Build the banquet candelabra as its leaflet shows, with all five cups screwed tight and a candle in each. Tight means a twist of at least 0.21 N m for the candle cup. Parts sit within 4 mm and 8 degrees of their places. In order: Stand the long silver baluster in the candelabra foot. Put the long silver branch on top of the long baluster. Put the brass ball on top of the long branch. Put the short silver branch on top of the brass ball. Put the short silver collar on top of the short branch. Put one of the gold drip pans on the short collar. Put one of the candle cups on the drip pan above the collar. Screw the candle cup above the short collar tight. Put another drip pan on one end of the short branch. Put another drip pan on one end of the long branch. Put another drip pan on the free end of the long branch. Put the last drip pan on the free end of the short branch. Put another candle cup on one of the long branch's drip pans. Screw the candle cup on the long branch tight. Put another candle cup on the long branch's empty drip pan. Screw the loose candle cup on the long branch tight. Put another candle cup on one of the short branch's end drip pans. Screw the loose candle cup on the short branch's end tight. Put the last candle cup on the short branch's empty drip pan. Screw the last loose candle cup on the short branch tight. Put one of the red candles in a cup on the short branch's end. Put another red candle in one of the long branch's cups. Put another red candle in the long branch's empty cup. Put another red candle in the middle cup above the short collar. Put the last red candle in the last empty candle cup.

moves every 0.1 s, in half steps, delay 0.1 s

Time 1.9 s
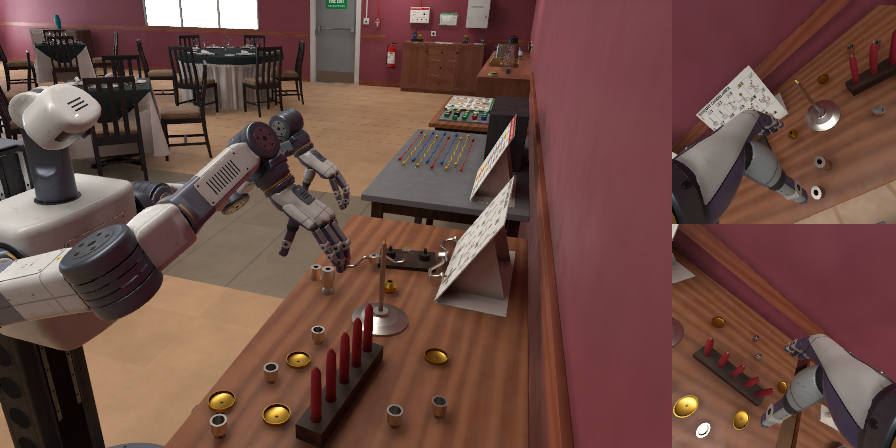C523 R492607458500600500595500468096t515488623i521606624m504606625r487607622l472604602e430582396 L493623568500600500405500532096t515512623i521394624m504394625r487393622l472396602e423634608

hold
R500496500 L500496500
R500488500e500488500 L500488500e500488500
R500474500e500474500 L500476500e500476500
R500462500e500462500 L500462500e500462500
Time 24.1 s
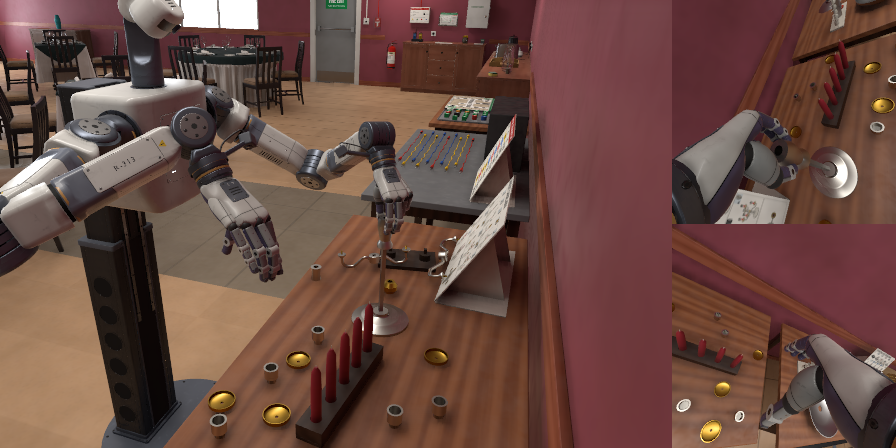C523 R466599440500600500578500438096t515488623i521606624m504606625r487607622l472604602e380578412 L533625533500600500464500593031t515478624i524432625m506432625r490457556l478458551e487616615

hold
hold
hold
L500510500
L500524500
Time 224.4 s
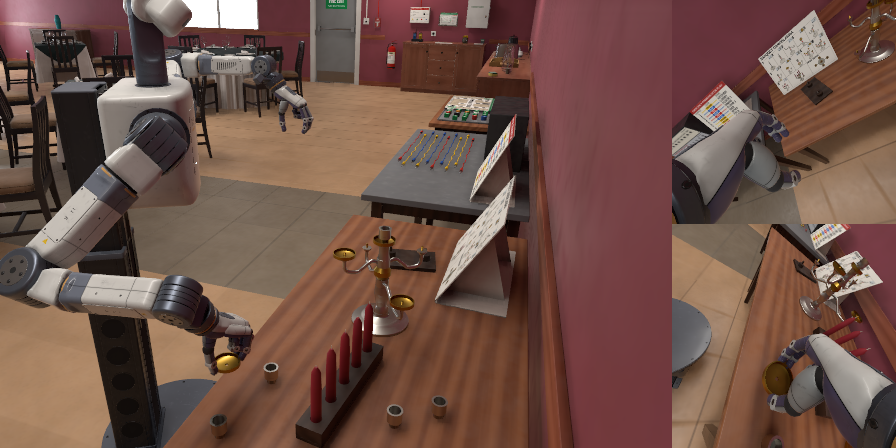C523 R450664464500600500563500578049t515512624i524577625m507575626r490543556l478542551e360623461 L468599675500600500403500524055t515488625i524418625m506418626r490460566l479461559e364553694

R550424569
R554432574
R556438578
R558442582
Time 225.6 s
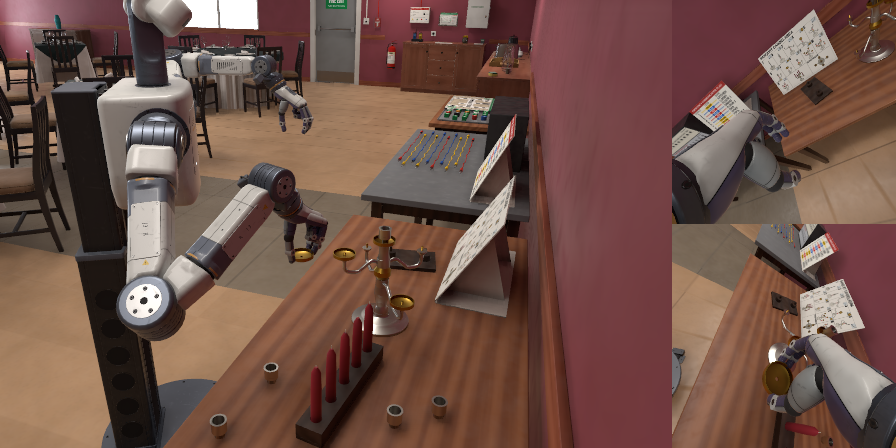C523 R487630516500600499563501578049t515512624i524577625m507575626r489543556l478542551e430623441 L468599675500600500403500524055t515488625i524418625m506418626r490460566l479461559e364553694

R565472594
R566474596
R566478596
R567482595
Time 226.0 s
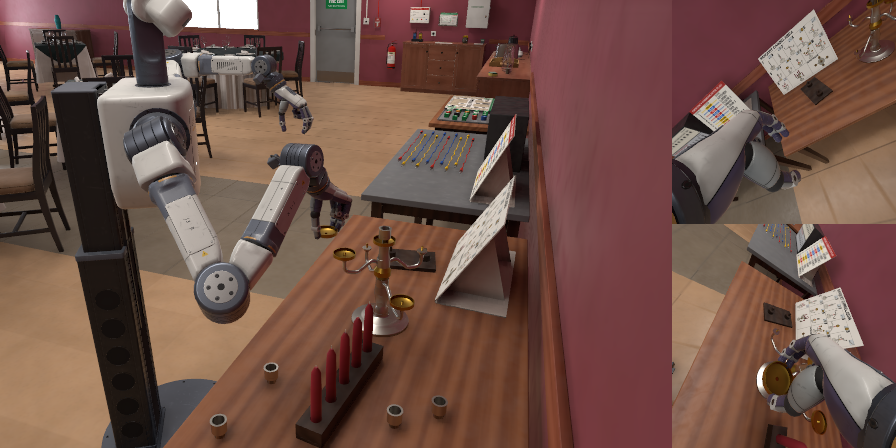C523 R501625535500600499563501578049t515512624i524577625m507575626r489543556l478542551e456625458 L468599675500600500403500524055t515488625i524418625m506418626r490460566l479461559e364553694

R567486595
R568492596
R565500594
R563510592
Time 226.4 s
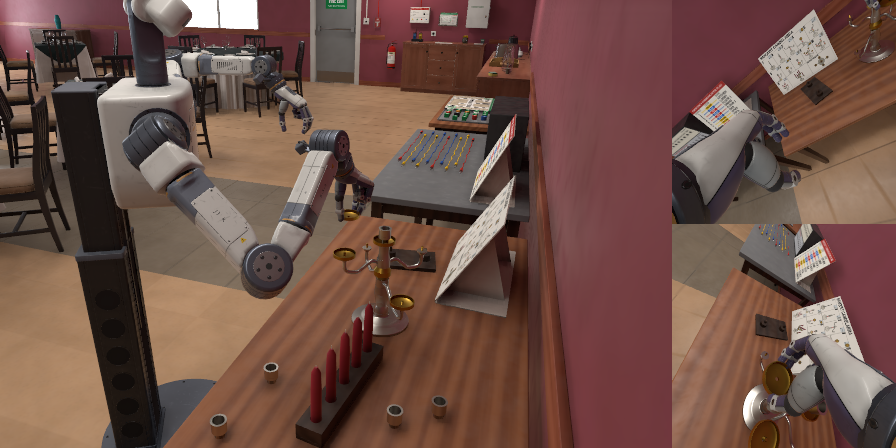C523 R515623555499600499563501578049t515512624i524577625m507575626r489543556l478542551e471623477 L468599675500600500403500524055t515488625i524418625m506418626r490460566l479461559e364553694

R557522584
R545536563
R532544543
R517542521
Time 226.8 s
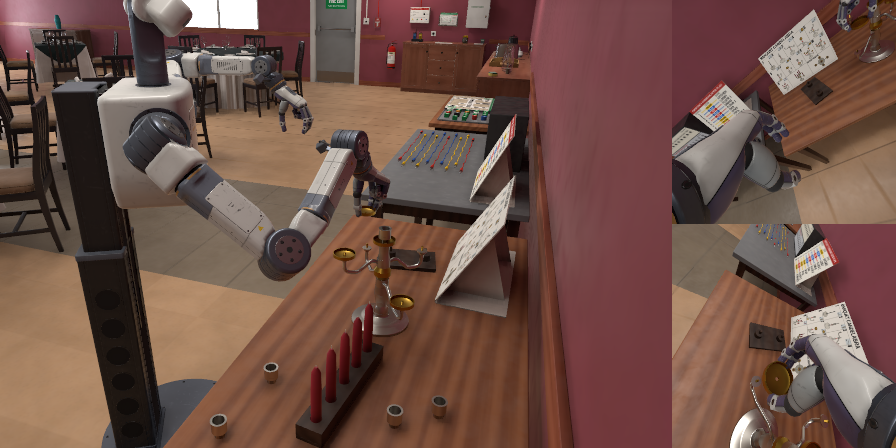C523 R525629569499600499563501578049t515512624i524577625m507575626r489543556l478542551e475623489 L468599675500600500403500524055t515488625i524418625m506418626r490460566l479461559e364553694

R506536506
R500522500
hold
hold
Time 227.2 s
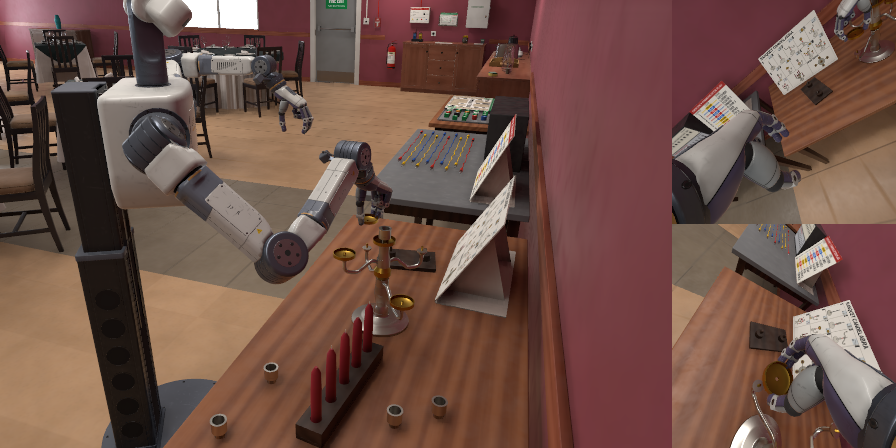C523 R525634570500600500563500578049t515512624i524577625m507575626r489543556l478542551e473625489 L468599675500600500403500524055t515488625i524418625m506418626r490460566l479461559e364553694

hold
R500512500
R498526499
R498544499
R500556500
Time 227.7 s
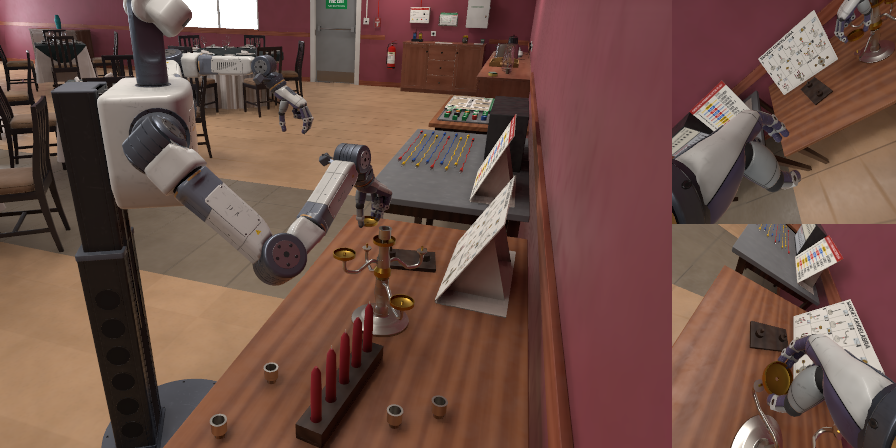C523 R525638570500600500563500578049t515512624i524577625m507575626r489543556l478542551e471627488 L468599675500600500403500524055t515488625i524418625m506418626r490460566l479461559e364553694

R500556500
R500546500
R500534500
R500524500
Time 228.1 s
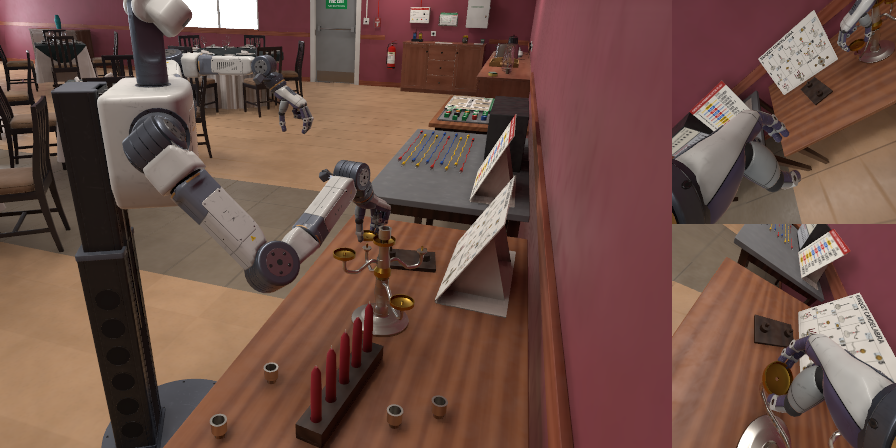C523 R525649570500600500563500578049t515512624i524577625m507575626r489543556l478542551e468630487 L468599675500600500403500524055t515488625i524418625m506418626r490460566l479461559e364553694

R500514500
R500510500
R500506500
hold
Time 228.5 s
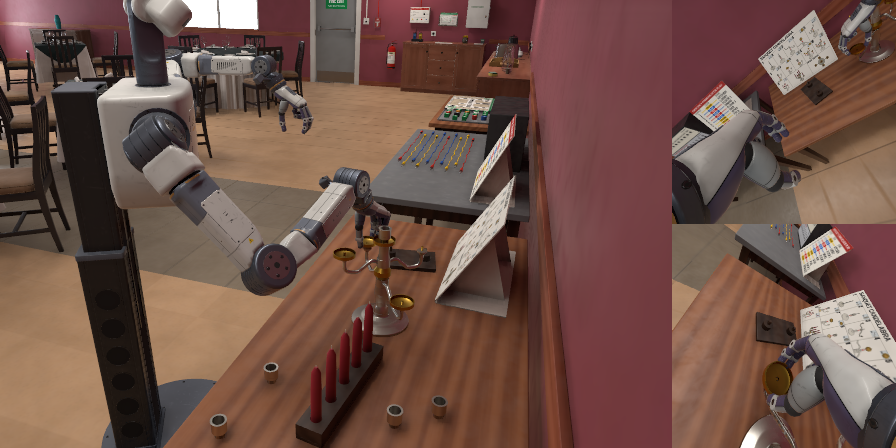C523 R525652570500600500563500578049t515512624i524577625m507575626r489543556l478542551e467631487 L468599675500600500403500524055t515488625i524418625m506418626r490460566l479461559e364553694

hold
hold
R500504500
R500510500
R500510500t500516498m500492497
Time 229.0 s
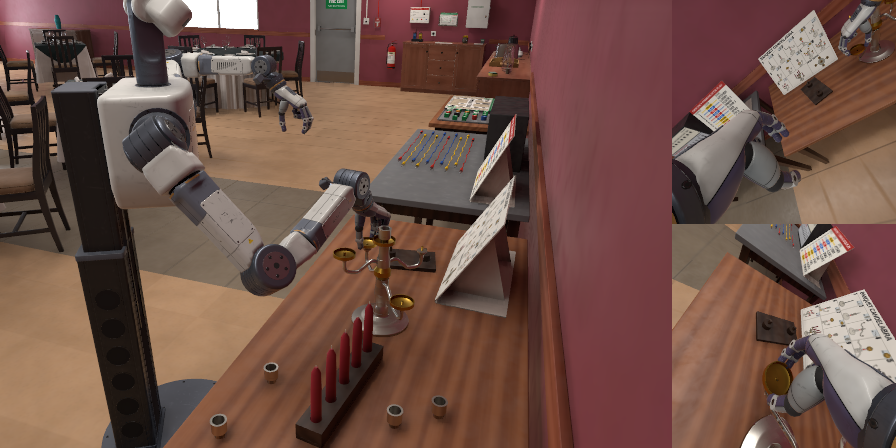C523 R525653570500600500563500578049t515512624i524577625m507575626r489543556l478542551e467631487 L468599675500600500403500524055t515488625i524418625m506418626r490460566l479461559e364553694

R500506500t500512499i499494499m500494498
Rt500504500i500498500m500498500
Rt500499500i500501500m500501500
R500500500t500497500i500503500m500503500
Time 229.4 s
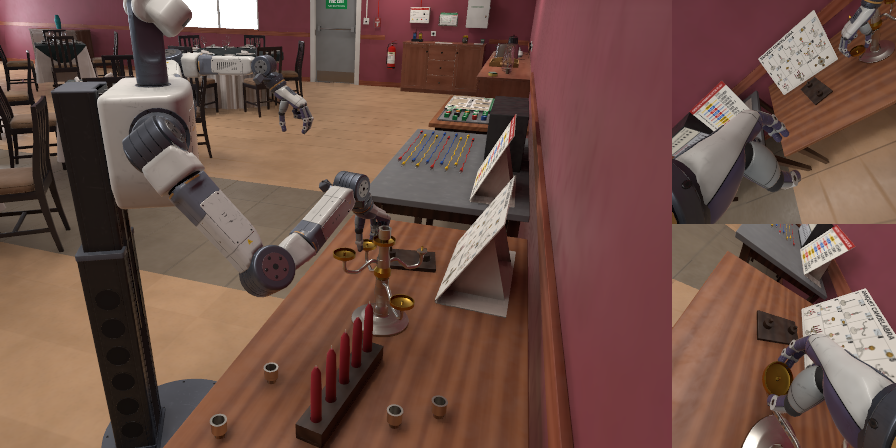C523 R525654570500600500563500578051t515511625i524577626m507576626r489543556l478542551e466632487 L468599675500600500403500524055t515488625i524418625m506418626r490460566l479461559e364553694

Rt500495500i500505500m500505500
Rt500488500i500514500m500516500r500498504l501498503
Rt500493500i500511500m500513500r500499503l500499503
Rr500498507l500499504
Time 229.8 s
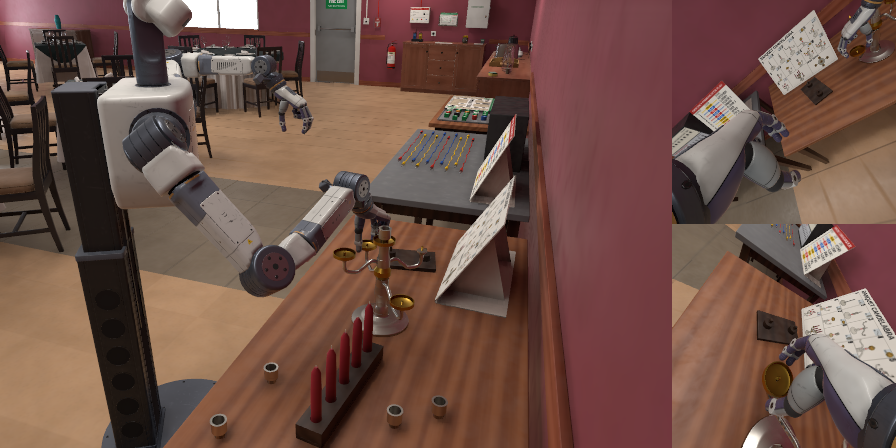C523 R525654570500600500563500578073t515502625i524589626m507589626r490542559l478541553e466632487 L468599675500600500403500524055t515488625i524418625m506418626r490460566l479461559e364553694

R500498500t500501500r500499504
R500486500r500500504l501498504
R500468500r500500502
R499448497500502500500m500499500r500500502l501499503
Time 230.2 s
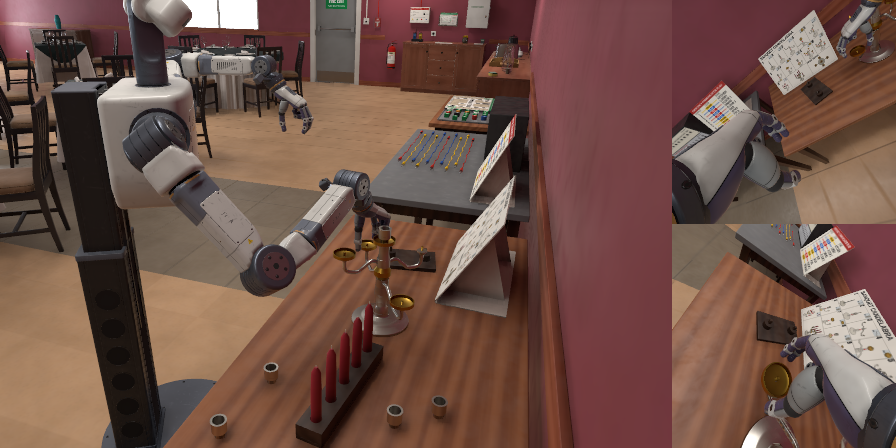C523 R525651570500600500563500578074t515502625i524591626m507591626r490541564l478539558e467631487 L468599675500600500403500524055t515488625i524418625m506418626r490460566l479461559e364553694

R498432492r500500502
R498414477500502500500r500500502
R495408461500504500500r500499501
R492412437
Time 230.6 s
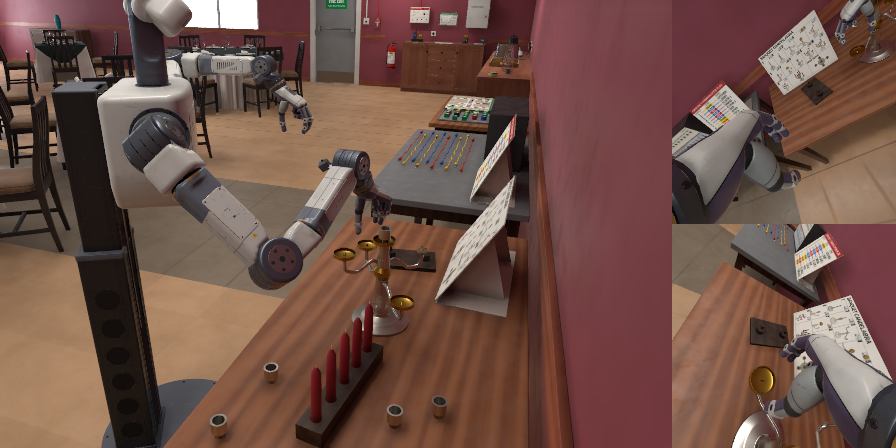C523 R525634566500600500564500577073t515503625i524591626m507591626r490541566l479539559e472626485 L468599675500600500403500524055t515488625i524418625m506418626r490460566l479461559e364553694

R489424418500504500500
R489442404499506502500e491482441
R488456396499506502500t500495500i500505500m500505500
R486472390499506502500
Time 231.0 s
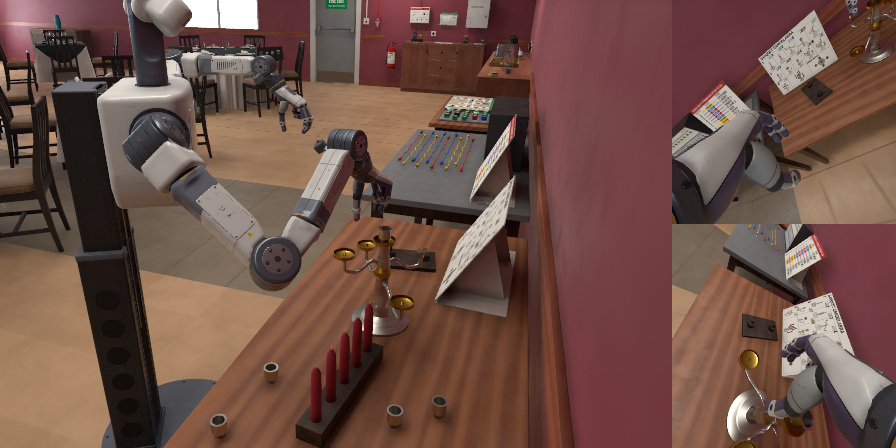C523 R522621547501600500567500574075t515502625i524592626m507591626r490540566l479539559e471621473 L468599675500600500403500524055t515488625i524418625m506418626r490460566l479461559e364553694

R487482386499506502500
R485492385499506502500
R485498385500508500500
R486504387500508500500
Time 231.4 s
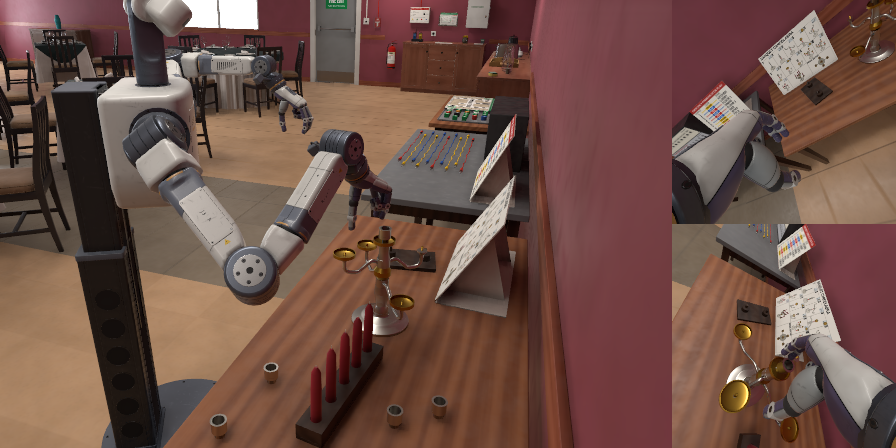C523 R519618523501600500571500571083t515498625i524596626m507595626r490540566l479539559e460619455 L468599675500600500403500524055t515488625i524418625m506418626r490460566l479461559e364553694

R486510387500508500500e428490431
R487514386499508502500
R486520387499510502500
R487522389500510500500
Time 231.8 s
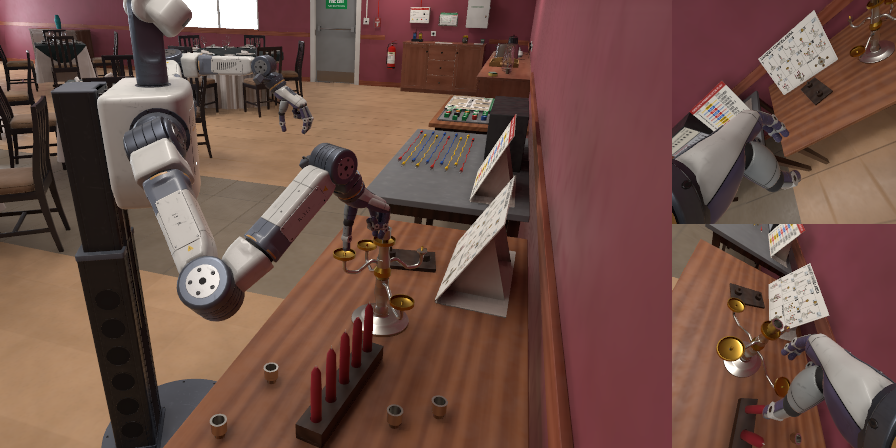C523 R517621499500600500575500566083t515497625i524596626m507595626r490540566l479539559e444616441 L468599675500600500403500524055t515488625i524418625m506418626r490460566l479461559e364553694

R486526390500510500500e424500466
R487530389499512502500e429510480
R487534393499510502500e436514491
R487538393499510502500e442516497
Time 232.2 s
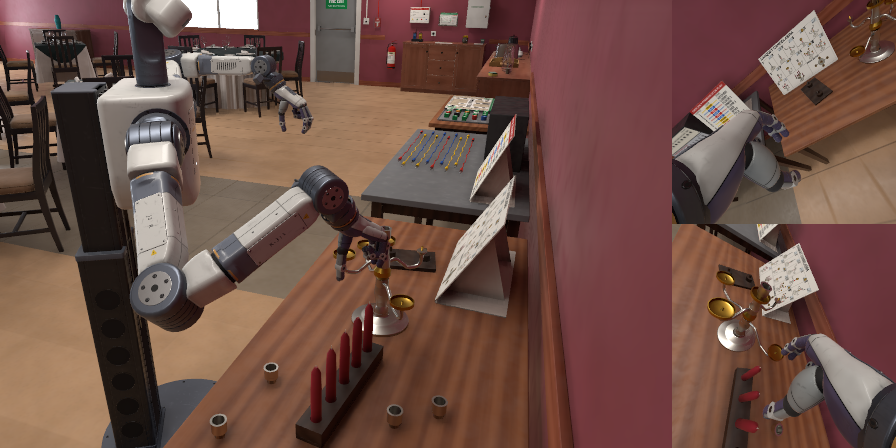C523 R514627476500600501580500560083t515497625i524596626m507595626r490540566l479539559e428617436 L468599675500600500403500524055t515488625i524418625m506418626r490460566l479461559e364553694

R487540393500510500500
R487542393498510499500
R488544396497510501500
R488550399499508502500
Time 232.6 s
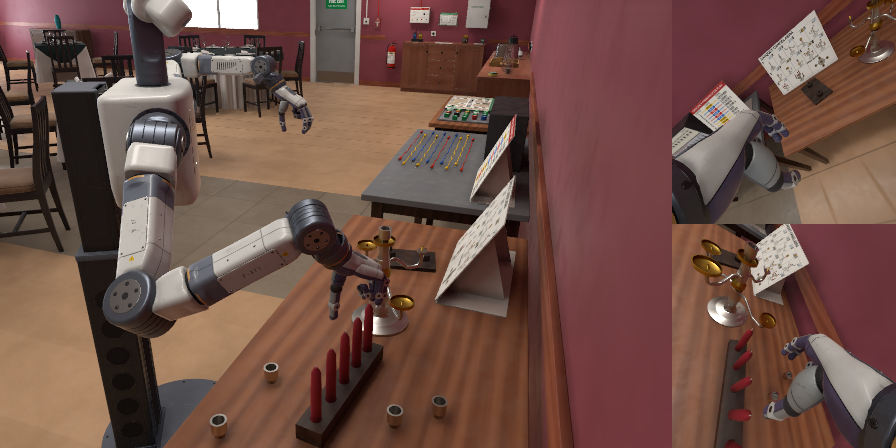C523 R511636453500600501584499554083t515497625i524596626m507595626r490540566l479539559e418621436 L468599675500600500403500524055t515488625i524418625m506418626r490460566l479461559e364553694

R488552399499508502500
R490556400497508501500
R489560401498508499500
R488564406498506499500
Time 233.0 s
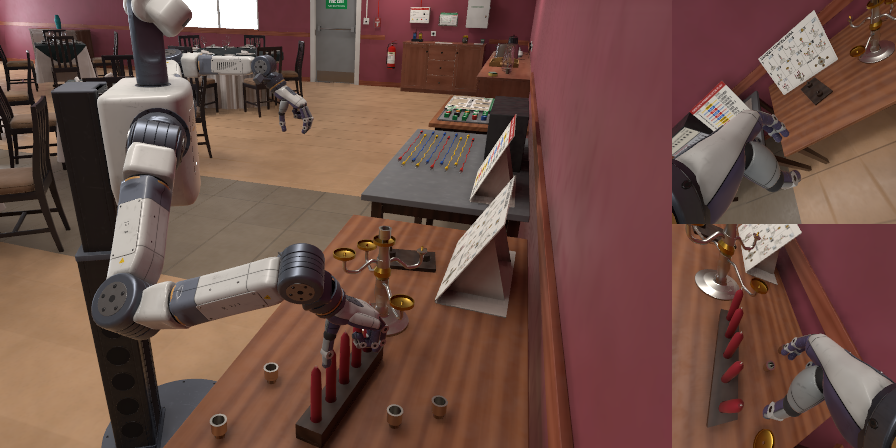C523 R509647432500600501587500550083t515497625i524596626m507595626r490540566l479539559e414622437 L468599675500600500403500524055t515488625i524418625m506418626r490460566l479461559e364553694

R489568409500506500500
R490572414499506502500
R491576420
R491584430498504499500
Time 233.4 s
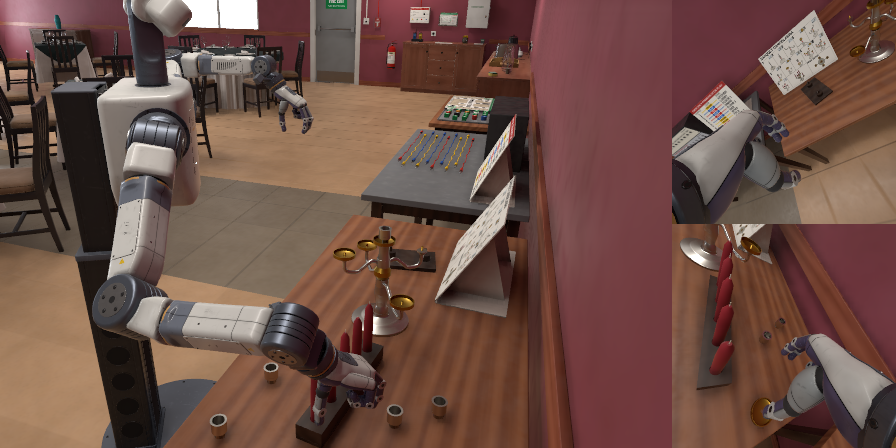C523 R506663414500600501589500546083t515497625i524596626m507595626r490540566l479539559e416622437 L468599675500600500403500524055t515488625i524418625m506418626r490460566l479461559e364553694

R494588441498504499500
R495584461
R498572477497502501500
R499556490
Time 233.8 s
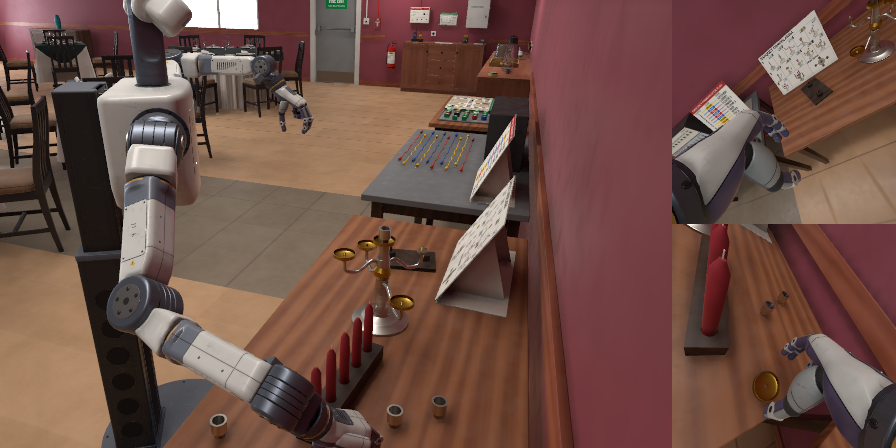C523 R505680404500600501590500545083t515497625i524596626m507595626r490540566l479539559e422624439 L468599675500600500403500524055t515488625i524418625m506418626r490460566l479461559e364553694

R499540497
R500520500
hold
hold
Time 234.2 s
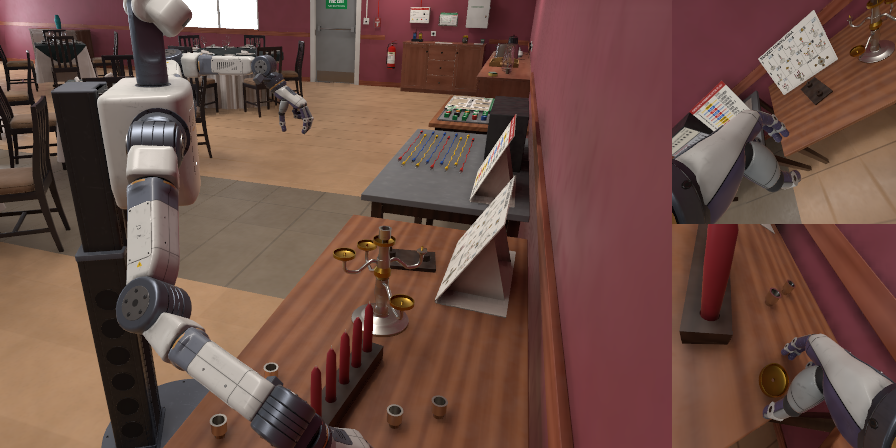C523 R505685404500600500590500544083t515497625i524596626m507595626r490540566l479539559e423625440 L468599675500600500403500524055t515488625i524418625m506418626r490460566l479461559e364553694

hold
R499506502
R499514502
R500518500
R500514500
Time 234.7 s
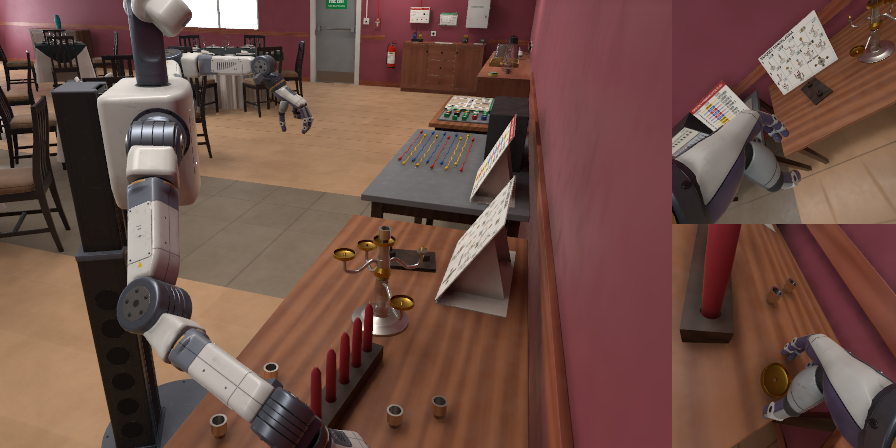C523 R505688404500600500590500544083t515497625i524596626m507595626r490540566l479539559e424625441 L468599675500600500403500524055t515488625i524418625m506418626r490460566l479461559e364553694

R500508500
hold
hold
Rt500504500i500496500m500495500
hold
